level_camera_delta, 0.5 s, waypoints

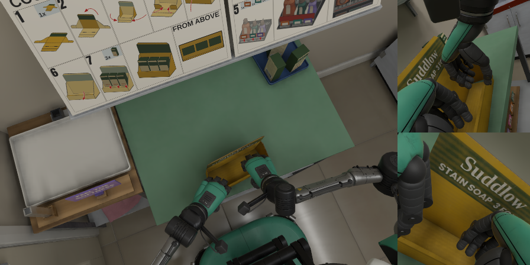R 160 1053 148, 0 100 -2, -38 1 93, 31, tips 15 24 124, 21 70 125, 4 69 125, -13 69 121, -28 72 109. L 69 1031 81, 23 97 10, -52 21 -83, 16, tips 16 -31 124, 21 -63 126, 4 -62 126, -13 -63 121, -28 -65 109. Base. Camera 1134, 0 97 26, 100 0 0

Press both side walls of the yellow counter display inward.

R606501538493488517501t500499500m500501501r500499500 L466518483490451484501t500500500i500500500m500500500r500501500l500500500 B500500500
